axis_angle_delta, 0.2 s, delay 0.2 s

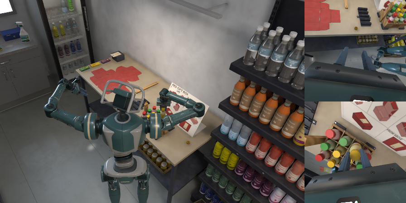R 382 -305 1029, 20 -4 -98, -13 -99 1, 29. L 534 350 1086, 24 -67 -70, -94 -34 0, 42. Base. Camera -1032 -109 2331, 76 -5 -65, -5 -100 3

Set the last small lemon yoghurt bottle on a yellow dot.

right position: -0.1 0.1 -4.2; gripper: 2.6
left position: 0.0 0.0 0.0
base: 0.0 0.0 0.0
